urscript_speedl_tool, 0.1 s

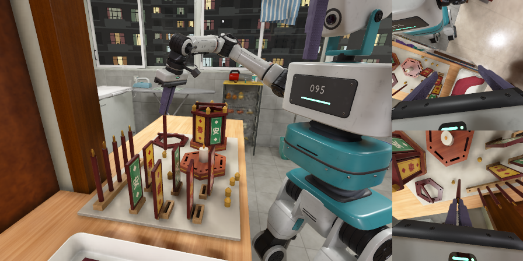R -128 197 776, -30 93 20, -58 -1 -82, 6. L 230 -13 323, 0 100 0, 30 0 -95, 128. Base. Camera 442, 0 34 94, 100 -1 0

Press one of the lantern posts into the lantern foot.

speedl(in_tool([0.144, -0.172, -0.063, 0.11, -0.02, 0.32]), a=5) # right
rq_move(254) # right
speedl(in_tool([0.000, 0.000, 0.000, 0.00, 0.00, 0.00]), a=5) # left
rq_move(0) # left
set_base([0.000, 0.000, 0.00])
